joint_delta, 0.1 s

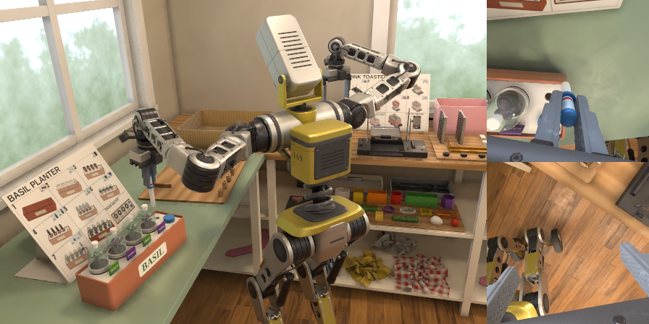R joints 3 107 31 119 -57 109 -141, 281 -350 1117, 0 0 -100, 0 -100 0, 110. L joints 86 136 -66 128 102 -97 22, 152 501 1017, 14 7 -99, 46 -89 0, 14. Torso joints 369. Base. Camera -1082 807 1583, 82 -43 -39, -48 -87 -6

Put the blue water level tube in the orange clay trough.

R495503499497499496497500 L497494500499499500505486 B476499526
